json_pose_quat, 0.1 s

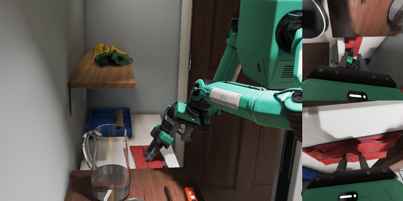R 514 -15 17, 55 5 -84, -11 99 -1, 36. L 434 156 178, 31 -42 -85, 94 1 34, 30. Base. Camera 639 1175 618, -10 -95 -30, -99 10 2
{"right": {"position": [0.514, -0.015, 0.017], "rotation": [0.286, -0.052, 0.957, 0.012], "gripper": 0.036}, "left": {"position": [0.434, 0.156, 0.178], "rotation": [0.272, 0.704, 0.656, -0.031], "gripper": 0.030}, "base": [0.000, 0.000, 0.000]}

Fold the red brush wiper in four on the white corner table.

{"right": {"position": [0.514, -0.016, 0.016], "rotation": [0.282, -0.052, 0.958, 0.011]}}
